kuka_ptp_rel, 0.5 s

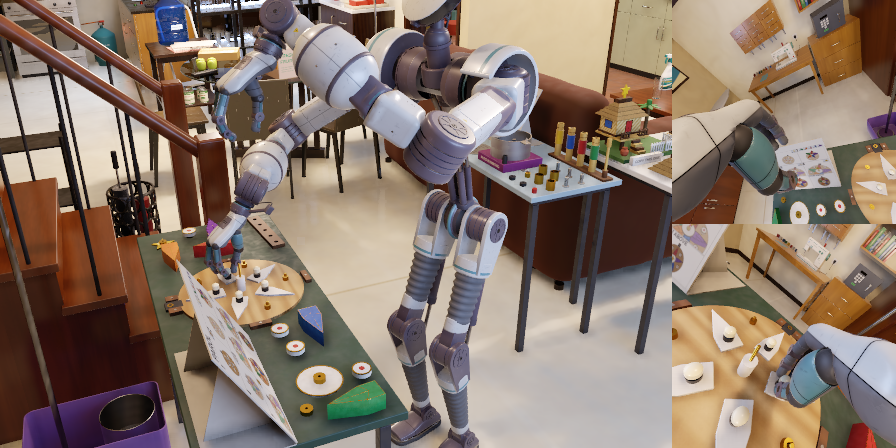R joints 32 56 -42 114 26 -63 54, 605 -299 848, 0 2 -100, 100 -7 0, 10, tips 23 44 153, 31 73 154, 5 75 154. L joints 100 26 -58 103 58 -108 62, 694 7 1371, -1 0 -100, -100 0 1, 50, tips 22 -23 153, 30 -93 155, 6 -93 154. Torso joints 547. Camera 1436 1261 1819, -56 -70 -43, -77 64 -3

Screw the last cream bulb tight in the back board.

R: PTP_REL {A1 2.04, A2 -16.34, A3 3.33, A4 -4.01, A5 -16.79, A6 -39.12, A7 36.19}
R: GRIP(0.0)
R: SET_thumb({thumb_x -1.1, thumb_y 0.0, thumb_z 0.0})
L: PTP_REL {A1 0.22, A2 -0.06, A3 0.09, A4 0.21, A5 0.05, A6 -0.24, A7 0.16}
L: GRIP(50.7)
